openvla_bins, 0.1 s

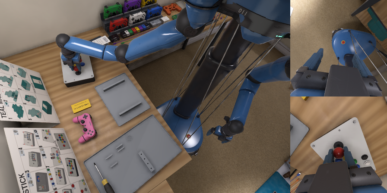R -441 -181 1026, -9 48 87, -100 -5 -7, 33. L 464 268 1052, -8 47 88, -89 -44 15, 94. Base. Camera 1734, 8 -47 -88

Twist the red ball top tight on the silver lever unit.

128 128 128 125 148 165 68 128 128 128 128 128 128 255 128 128 128
